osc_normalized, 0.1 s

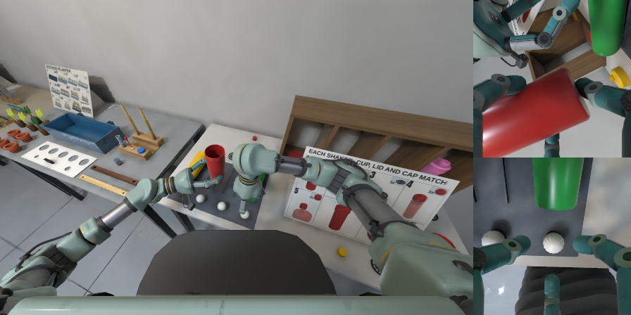R 375 -36 899, 0 0 -100, -74 -67 0, 52, tips 0 -34 147, 29 17 147, -29 17 147. L 452 74 964, 31 -95 0, 0 0 -100, 59, tips 0 35 146, 34 -19 146, -33 -19 146. Base. Head 0 48. Camera 104 1 1445, 67 0 -75, 0 -100 0

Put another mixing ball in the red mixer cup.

[-0.022, 0.006, -0.035, 0.000, 0.000, 0.000, 0.27, 0.000, 0.000, 0.000, 0.000, 0.000, 0.000, 0.000, 0.000, 0.000, 0.000, 0.000, 0.000, 0.000, 0.000, 0.000, 0.37, 0.000, 0.000, 0.000, 0.000, 0.000, 0.000, 0.000, 0.000, 0.000, 0.000, 0.000, 0.000, 0.000, 0.000]
